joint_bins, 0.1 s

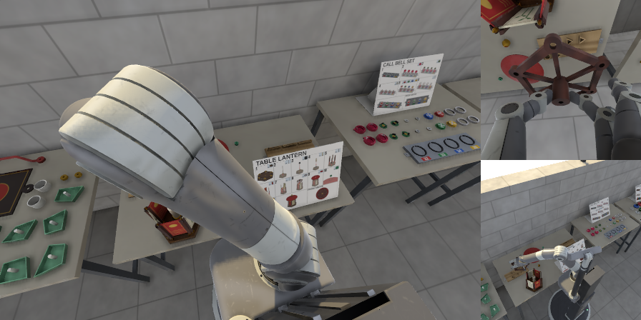R joints -65 26 -23 109 -39 36 -14, 558 348 1070, 52 -7 -85, 25 96 8, 24, tips 0 -25 175, 30 95 176, 0 22 177, -30 100 175. Torso joints 821. Base. Camera 9 133 1681, 55 -19 -81, -33 -95 0

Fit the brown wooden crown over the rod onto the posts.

117 120 125 133 123 143 139 15 128 128 128 128 128 128 128 128 128 128 128 128 128 128 128 128
